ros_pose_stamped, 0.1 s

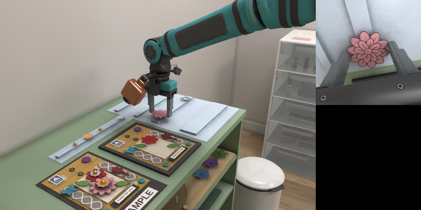R 668 -216 23, 0 1 -100, -98 19 0, 65. Camera 290 671 494, 36 -83 -42, -92 -39 -2
pose: {position: {x: 0.6682, y: -0.2158, z: 0.0235}, orientation: {x: -0.637, y: 0.771, z: 0.003, w: 0.001}}
gripper: {position: 0.0649}

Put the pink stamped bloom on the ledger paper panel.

pose: {position: {x: 0.6567, y: -0.1868, z: 0.0410}, orientation: {x: -0.637, y: 0.771, z: 0.003, w: 0.001}}
gripper: {position: 0.0593}
